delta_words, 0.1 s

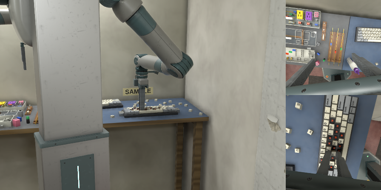R -6 492 1743, 0 100 0, 20 0 -98, 21. L -547 261 1703, 0 100 0, 89 0 46, 128. Base. Camera 1334, 0 24 97, 100 0 0

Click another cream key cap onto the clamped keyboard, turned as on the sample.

R right 1 up 6 near 7 tipaway 0 L right 0 B500500500
